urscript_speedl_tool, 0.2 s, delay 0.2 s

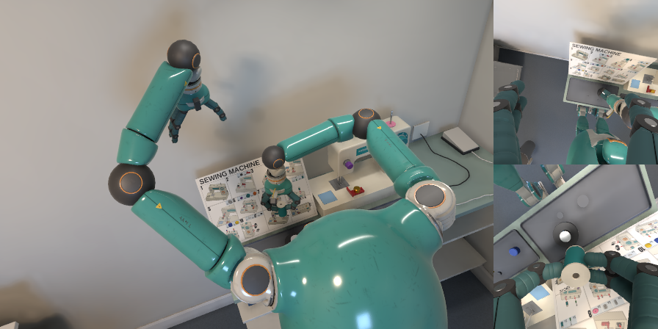R -35 921 801, 0 100 0, -98 0 21, 22, tips 0 -22 129, 12 17 130, -12 19 130. L -227 535 797, -14 96 24, 90 2 43, 126, tips 0 75 145, 12 -74 147, -12 -74 147. Base. Camera 1136, -11 65 75, 99 17 0

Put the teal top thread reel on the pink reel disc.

speedl(in_tool([0.000, 0.000, 0.000, 0.00, 0.00, 0.00]), a=5) # right
rq_move(239) # right
set_thumb([0.000, 0.000, 0.000]) # right
set_index([0.000, 0.000, 0.000]) # right
set_middle([0.000, 0.000, 0.000]) # right
speedl(in_tool([0.000, 0.000, 0.000, 0.00, 0.00, 0.00]), a=5) # left
rq_move(0) # left
set_thumb([0.000, 0.000, 0.000]) # left
set_index([0.000, 0.000, 0.000]) # left
set_middle([0.000, 0.000, 0.000]) # left
set_base([0.000, -0.048, 0.00])
